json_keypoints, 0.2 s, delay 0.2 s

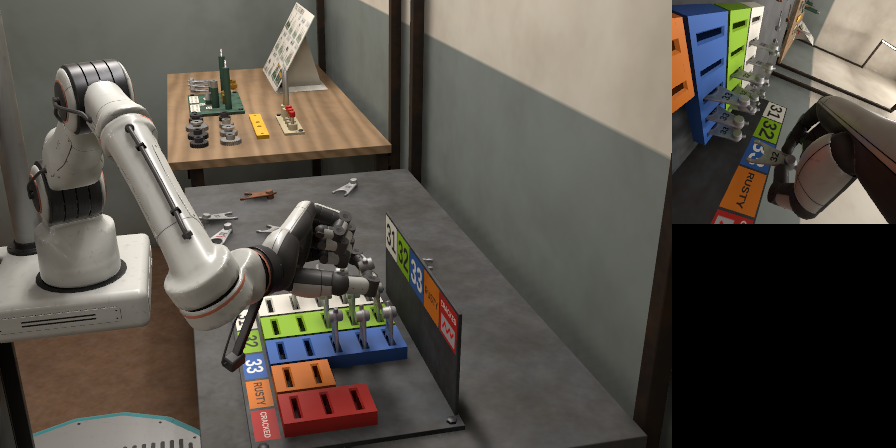R 534 -466 171, 97 6 -26, -4 100 9, 8, tips 25 44 154, 26 84 157, 9 64 89, -15 60 80, -31 60 72. Base. Camera 290 -1461 665, 17 91 -38, 98 -20 -2
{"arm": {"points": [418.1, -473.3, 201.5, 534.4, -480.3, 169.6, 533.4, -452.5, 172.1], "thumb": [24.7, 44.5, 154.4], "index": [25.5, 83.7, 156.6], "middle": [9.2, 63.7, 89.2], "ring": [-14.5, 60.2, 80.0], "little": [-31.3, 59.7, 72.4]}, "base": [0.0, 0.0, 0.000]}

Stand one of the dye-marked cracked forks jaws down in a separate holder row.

{"arm": {"points": [398.3, -553.4, 188.4, 506.3, -558.0, 135.2, 505.8, -538.1, 136.2], "thumb": [26.0, 55.5, 150.3], "index": [27.4, 73.4, 151.3], "middle": [9.2, 63.8, 89.1], "ring": [-14.8, 60.6, 79.9], "little": [-30.3, 58.8, 72.8]}, "base": [-0.1, -0.1, 0.000]}
